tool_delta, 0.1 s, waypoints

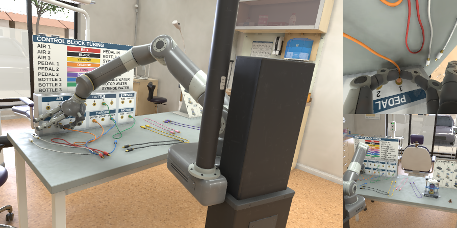R -500 402 1152, -48 87 12, -66 -26 -71, 0, tips 0 -14 157, 30 122 160, 0 9 160, -30 118 163. Base. Camera 1283, 2 24 97, 100 -10 0

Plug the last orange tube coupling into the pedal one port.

R492498502500500500500t500513492i500505496m500479485r500501500 B499500500
